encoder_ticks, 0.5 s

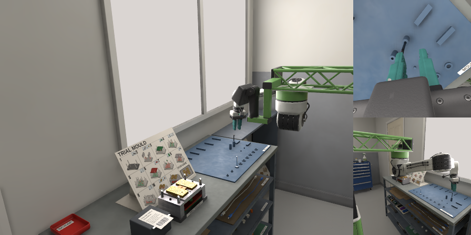R joints 87 105 -95 123 93 -75 76, 737 -274 144, 12 -8 -99, -65 -76 -2, 24. Torso joints 384. Base. Camera -3 1361 717, 58 -77 -26, -80 -59 -6
3039,3248,969,3449,3103,1197,2918,24,384,0,0,2048

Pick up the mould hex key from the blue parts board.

2966,3240,950,3356,3192,1159,3093,24,385,0,0,2048
